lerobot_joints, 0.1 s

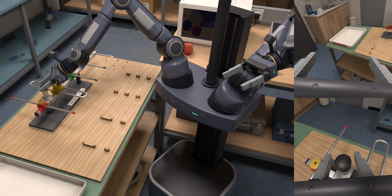R joints 22 33 -3 95 54 -21 120, 601 -505 178, 66 -47 -59, -58 -81 0, 46. L joints 2 -49 -18 133 32 46 91, 295 255 421, 84 -44 -31, -52 -81 -27, 110. Torso joints 552. Base. Camera 1077 577 972, -58 -53 -62, -68 73 1
{"right_j1.pos": 21.9, "right_j2.pos": 33.1, "right_j3.pos": -3.3, "right_j4.pos": 94.6, "right_j5.pos": 54.0, "right_j6.pos": -21.5, "right_j7.pos": 119.9, "right_grip.pos": 42, "left_j1.pos": 1.8, "left_j2.pos": -48.9, "left_j3.pos": -17.9, "left_j4.pos": 132.7, "left_j5.pos": 32.4, "left_j6.pos": 45.7, "left_j7.pos": 91.2, "left_grip.pos": 100, "t1.pos": 551.7, "forward.pos": 0.0, "left.pos": 0.0, "turn_left.pos": 0.0}

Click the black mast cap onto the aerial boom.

{"right_j1.pos": 21.2, "right_j2.pos": 32.3, "right_j3.pos": -4.0, "right_j4.pos": 95.0, "right_j5.pos": 54.7, "right_j6.pos": -21.2, "right_j7.pos": 119.4, "right_grip.pos": 42, "left_j1.pos": 1.8, "left_j2.pos": -48.9, "left_j3.pos": -17.9, "left_j4.pos": 132.6, "left_j5.pos": 32.4, "left_j6.pos": 45.8, "left_j7.pos": 91.2, "left_grip.pos": 100, "t1.pos": 551.4, "forward.pos": 0.1, "left.pos": 0.0, "turn_left.pos": 0.0}
